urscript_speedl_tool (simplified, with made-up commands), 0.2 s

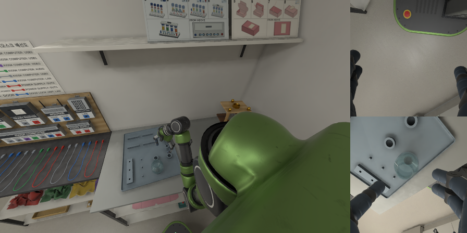R -72 601 416, -15 99 -3, 89 12 -43, 66, tips 0 -43 145, 12 41 147, -12 40 147. L -183 874 -216, -9 99 8, 72 13 -68, 126, tips 0 75 145, 12 -74 147, -12 -74 147. Base. Head -47 41. Camera 1617, 0 65 76, 100 0 0

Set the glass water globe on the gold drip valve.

right: speedl(in_tool([-0.107, -0.077, 0.180, -0.01, -0.10, -0.13]), a=5)
right: rq_move(122)
right: set_thumb([0.000, 0.000, 0.000])
right: set_index([0.000, 0.000, 0.000])
right: set_middle([0.000, 0.000, 0.000])
left: speedl(in_tool([0.000, 0.000, 0.000, 0.00, 0.00, 0.00]), a=5)
left: rq_move(0)
left: set_thumb([0.000, 0.000, 0.000])
left: set_index([0.000, 0.000, 0.000])
left: set_middle([0.000, 0.000, 0.000])
set_base([0.000, 0.000, 0.00])
set_head([0.00, 0.00])
